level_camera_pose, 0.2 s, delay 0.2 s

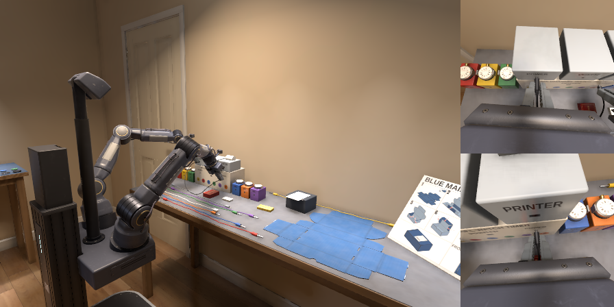R -57 462 1540, 37 82 43, 76 0 -65, 11. L -221 385 1677, 45 77 45, 71 0 -70, 10. Base. Camera 560, 0 20 98, 100 -1 0
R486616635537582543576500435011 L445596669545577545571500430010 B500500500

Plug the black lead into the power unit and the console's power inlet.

R488615638539580545576500435000 L447596672546576547571500430000 B499500500
